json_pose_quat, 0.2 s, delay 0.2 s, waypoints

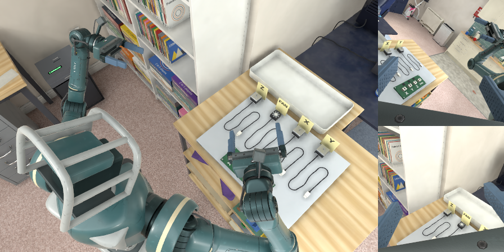R 349 -311 571, 90 39 -20, 44 -84 31, 110. L 468 182 520, 8 -99 -12, -92 -12 37, 110. Base. Camera -11 -365 1236, 39 29 -87, 47 -88 -8
{"right": {"position": [0.349, -0.311, 0.571], "rotation": [0.027, -0.725, -0.277, -0.630], "gripper": 0.110}, "left": {"position": [0.468, 0.182, 0.520], "rotation": [0.534, 0.637, -0.394, 0.393], "gripper": 0.110}, "base": [0.000, 0.000, 0.000]}

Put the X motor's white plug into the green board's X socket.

{"right": {"position": [0.348, -0.310, 0.571]}, "left": {"position": [0.467, 0.183, 0.521], "rotation": [0.534, 0.636, -0.394, 0.394]}, "base": [0.082, -0.033, 0.052]}
